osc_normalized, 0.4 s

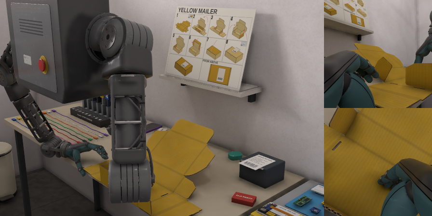R 196 -20 798, -33 12 -94, 94 -1 -34, 96, tips 15 -9 123, 21 103 125, 4 106 125, -13 108 121. L 213 254 771, 6 -83 -55, -70 36 -62, 90, tips 16 7 124, 21 -98 125, 4 -98 125, -13 -98 122. Base. Camera -526 -1048 1440, 62 73 -29, 76 -65 -1

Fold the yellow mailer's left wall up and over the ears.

[0.000, 0.000, 0.000, 0.000, 0.000, 0.000, -1.00, 0.000, 0.000, 0.000, 0.000, 0.000, 0.000, 0.000, 0.000, 0.000, 0.000, 0.000, 0.000, 0.141, -0.105, 0.263, -0.115, 0.269, -0.010, -1.00, -0.007, 0.042, -0.016, 0.000, -0.025, -0.006, 0.000, -0.025, 0.000, 0.000, -0.028, 0.001, 0.000, 0.000, 0.000]
